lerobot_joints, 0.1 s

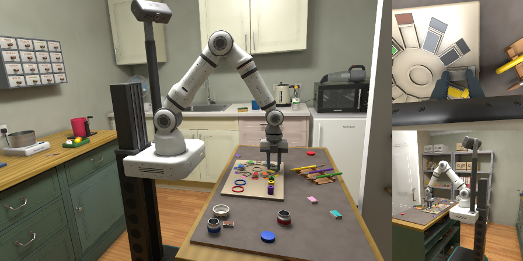R joints -7 35 117 -1 28 -83, 525 57 43, 0 -1 -100, 100 3 0, 30. Torso joints 560. Base. Camera 586 -1019 486, -35 91 -24, 94 34 -7
{"j1.pos": -7.3, "j2.pos": 35.2, "j3.pos": 116.7, "j4.pos": -1.2, "j5.pos": 28.3, "j6.pos": -83.4, "grip.pos": 27, "t1.pos": 559.8, "forward.pos": 0.0, "left.pos": 0.0, "turn_left.pos": 0.0}

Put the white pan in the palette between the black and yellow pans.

{"j1.pos": -7.3, "j2.pos": 35.2, "j3.pos": 116.7, "j4.pos": -1.2, "j5.pos": 28.3, "j6.pos": -83.4, "grip.pos": 41, "t1.pos": 559.7, "forward.pos": 0.0, "left.pos": 0.0, "turn_left.pos": 0.0}
